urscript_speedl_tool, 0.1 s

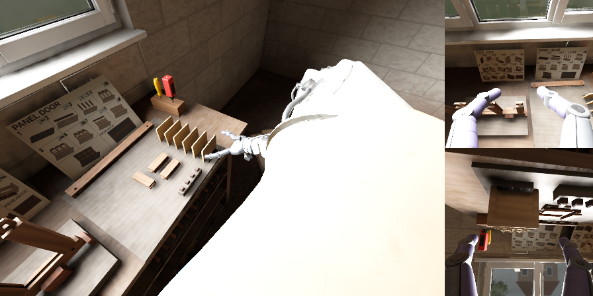R -25 615 506, -80 44 40, -45 0 -89, 126, tips 0 -75 146, 0 74 146. L -437 179 100, -67 64 38, 50 0 87, 58, tips 0 38 146, 0 -37 147. Base. Head -57 52. Camera 755, 0 79 62, 100 0 0

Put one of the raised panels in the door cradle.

speedl(in_tool([0.064, -0.018, 0.026, 0.07, -0.01, 0.03]), a=5) # right
rq_move(0) # right
set_thumb([0.000, 0.000, 0.000]) # right
set_index([0.000, 0.000, 0.000]) # right
speedl(in_tool([0.000, 0.000, 0.000, 0.00, 0.00, 0.00]), a=5) # left
rq_move(138) # left
set_thumb([0.000, 0.000, 0.000]) # left
set_index([0.000, 0.000, 0.000]) # left
set_base([0.000, 0.000, 0.00])
set_head([0.00, 0.00])
